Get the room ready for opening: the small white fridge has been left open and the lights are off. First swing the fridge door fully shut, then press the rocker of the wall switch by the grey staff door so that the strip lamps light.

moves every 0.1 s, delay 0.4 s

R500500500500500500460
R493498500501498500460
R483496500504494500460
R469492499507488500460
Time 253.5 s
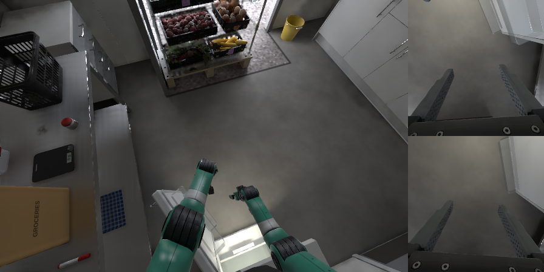C569 R550736248500600500405500469080e562631206 L503705271500600500405500469080e488601230 E482569

R455488496510483501460
R446485490512480503461
R441482484512479505500
R439480476512479508500
R440479469510479509500
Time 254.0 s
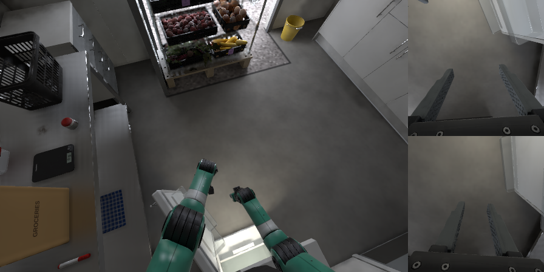C569 R544734248500600505408502462032e562631205 L503705271500600500405500469080e488601230 E482569

R442477461509479511500
R445476454507478513500
R450475447505478514500
R455474442503479515500
R463475444501481513500
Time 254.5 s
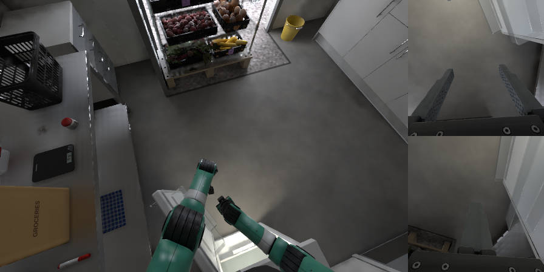C569 R521727240490598520422505438000e567631201 L503705271500600500405500469080e488601230 E482569

R473479451500484511500
R482485465499489508500
R491492480
hold
hold
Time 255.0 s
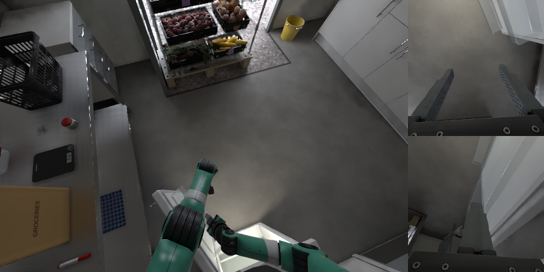C569 R502717220468592521442498419000e575630202 L503705271500600500405500469080e488601230 E482569

hold
hold
B499501499
B496507494
B491517485
B485529475
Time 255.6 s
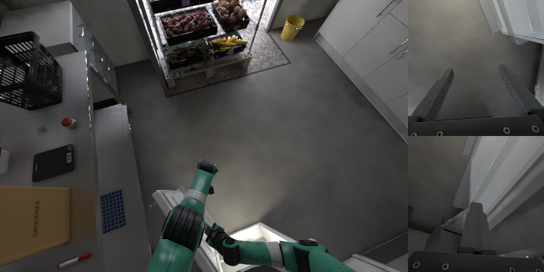C569 R499714213461591517448494415000e577630204 L503705271500600500405500469080e488601230 E482569

B480540466
B476549459
B473555454
R499500499 B471558452
B471558451
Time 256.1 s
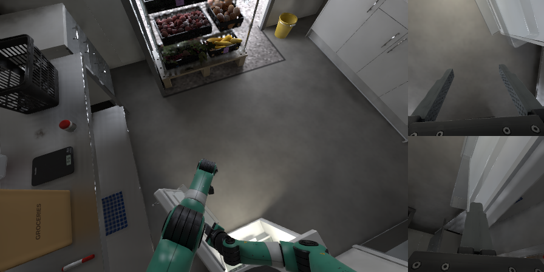C569 R499714213461591517448494415000e578630207 L503705271500600500405500469080e489601232 E482569

B473555453
B476550458
B479542464
B484532472
B489521482
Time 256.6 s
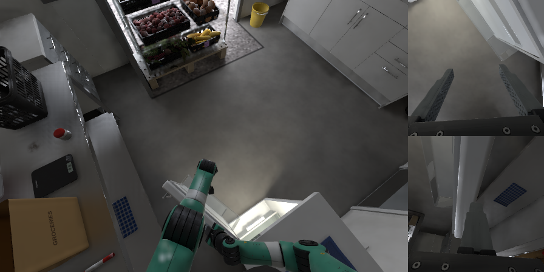C569 R499714213461591517448494415000e579630208 L503705271500600500405500469080e490601232 E482569

B495509492
hold
hold
hold
hold
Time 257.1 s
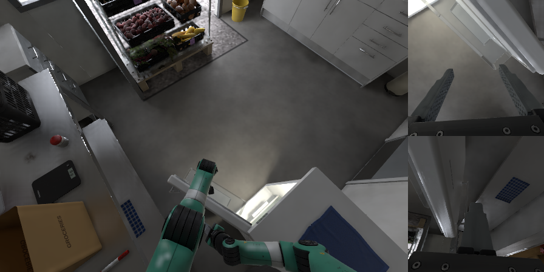C569 R499714213461591517448494415000e577630204 L503705271500600500405500469080e488601230 E482569

hold
R498513501500501496500
R497528503500503492500
R497544509501505486500
R499551516501506482500
R504547525501507479500
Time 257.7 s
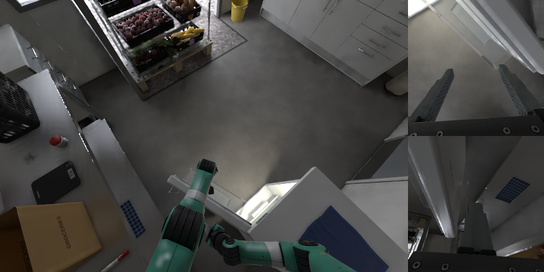C569 R499714213461591517448494415000e577630204 L503705271500600500405500469080e488601230 E482569

R509538533501507479500
R515524537501508484500
R519512539502509490500
R522504539502510496500
R524501540503511499500
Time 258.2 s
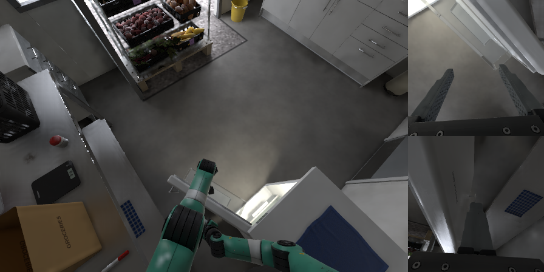C569 R498731219482596520442506419000e552631204 L503705271500600500405500469080e488601230 E482569

R531501547505512500500
R536501549506514500500
R543500548506515500500
R549500549507516499500
R556499547507516497500
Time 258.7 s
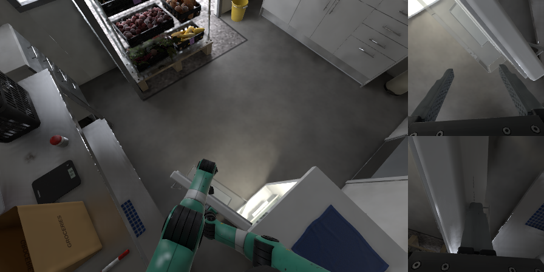C569 R504735232494597523434514426000e547629208 L503705271500600500405500469080e488601230 E482569

R561499544506517495500
R565499538505517494500
R568499532505517493500
R571499526504517492500
R573499520503517491500
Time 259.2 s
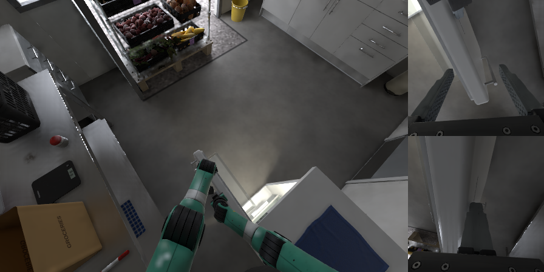C569 R521736251500595531421519442000e554631210 L503705271500600500405500469080e488601230 E482569

R574499512501518491500
R575499506499519491500
R576499498498519491500
R576499491496520491500
R574499484495521491500
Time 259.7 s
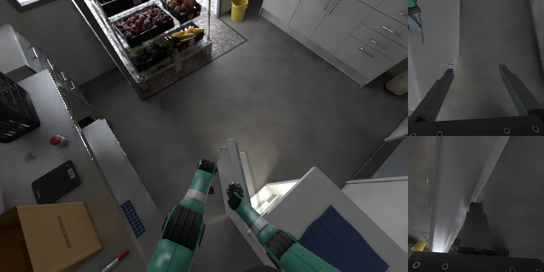C569 R548736263516592534412529463000e559631210 L503705271500600500405500469080e488601230 E482569

R572499478494521491500
R566500473493521492500
R559500471493520494500
R548499471494517495500
R539499473494515497500
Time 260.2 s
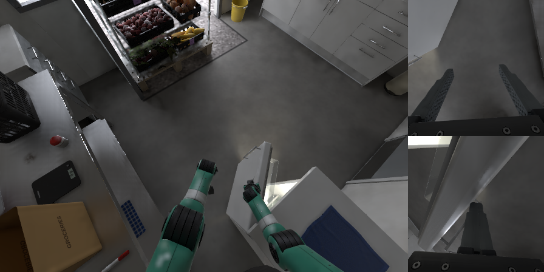C569 R577736263535590524409539486000e562631212 L503705271500600500405500469080e488601230 E482569

R529499477495512497500
R523500481496510498500
R516500485497507499500
R511500490498505499500
R507500494
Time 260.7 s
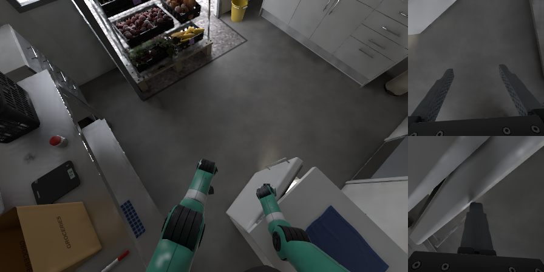C569 R600736252546589506411546505000e565631215 L503705271500600500405500469080e488601230 E482569

hold
R501500499
hold
hold
E492497
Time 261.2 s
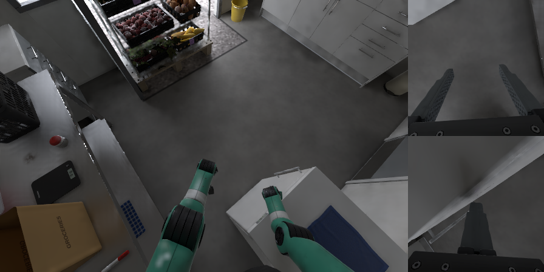C569 R607736246548588497413548512000e567630217 L503705271500600500405500469080e488601230 E482569

E469487
E437472
E403458
E379447
E370444
E378447
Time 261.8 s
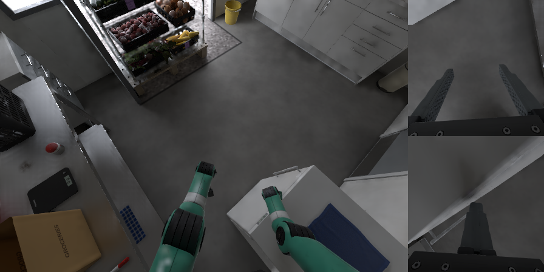C567 R606736252548588500413548507000e568631220 L501705271500600500407500463080e489601229 E478567

E402458
E438473
hold
hold
hold
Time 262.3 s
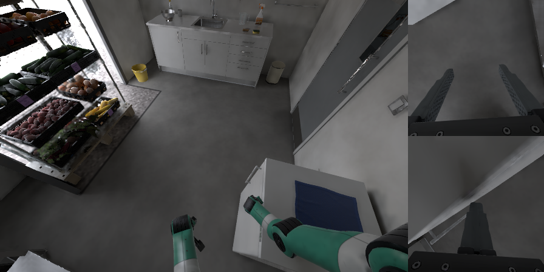C552 R577741306539588528424548455000e564635258 L480710261500600500445500416080e494606220 E443552

hold
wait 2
R490495507502500502500
R480489516504500504500
R469479530509501507500
R464472540513502509500
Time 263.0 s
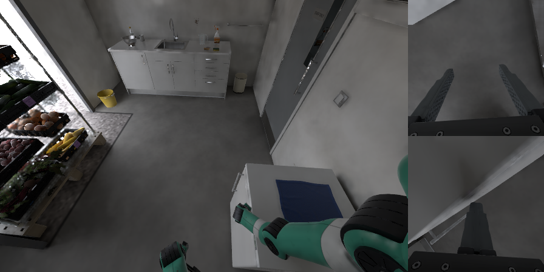C548 R564742317534588534433548444000e559636267 L476711257500600500459500409080e496607218 E434548

R464465548516505511500
R466460553518506511500
R472456555519508511500
R477453554520509511500
R483452552520510512500
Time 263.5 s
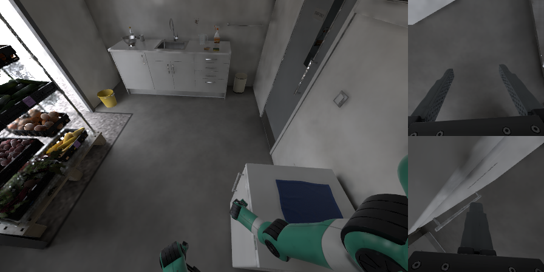C548 R556737324530587540429548448000e559636266 L476711257500600500459500409080e496607218 E434548

R488450551520511512500
R493449550520511511500
R496447548520511511500
R500446546520511511500
R503445543519511511500
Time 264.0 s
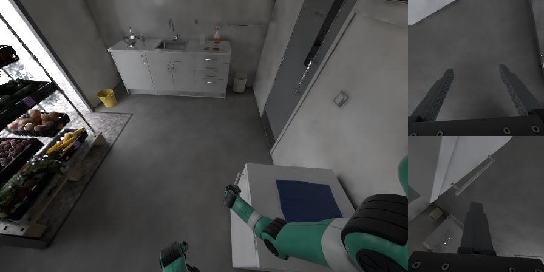C548 R545720345522578558417547469000e558636267 L476711257500600500459500409080e496607218 E434548

R507444541519512510500
R510443539520512510500
R513442537520512510500
R515441535520511510500
R518440532520511510500
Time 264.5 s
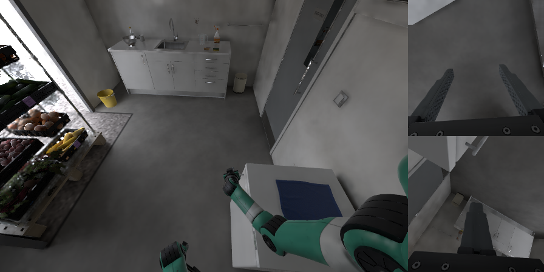C548 R543699364521564574408538494000e558636270 L476711257500600500459500409080e496607218 E434548

R520439529520511510500
R523438527521511510500
R524439524521511509500
R523446519519509508500
R520455514515508506500
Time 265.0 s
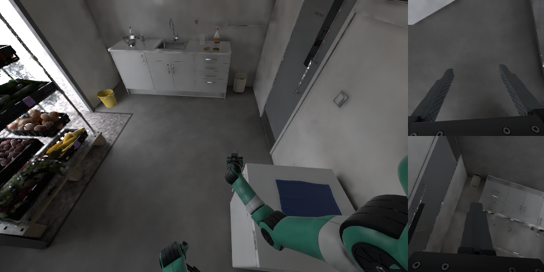C548 R548676379526546585404522517000e558635273 L476711257500600500459500409080e496607218 E434548

R513470508510505504500
R507483504
hold
hold
hold
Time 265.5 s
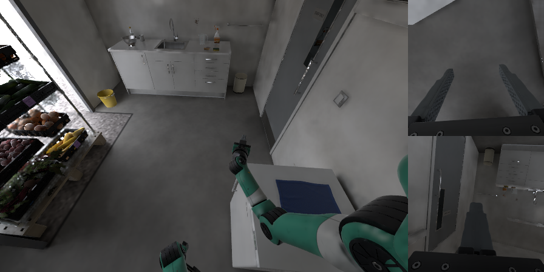C548 R557653388533526591406504534000e558635275 L476711257500600500459500409080e496607218 E434548

hold
B501499499
B504497497
R500500501 B509495493
B514493488
B518490483
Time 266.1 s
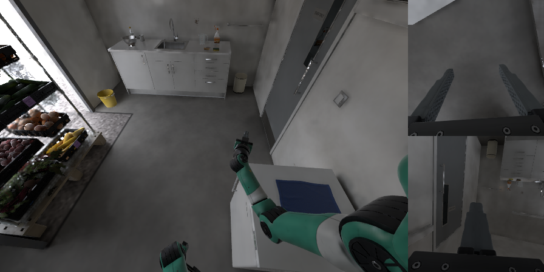C548 R559649389535523591407500536000e558634276 L476711257500600500459500409080e496607218 E434548

B522487479
B527485476
B531482472
B535480468
B538478465
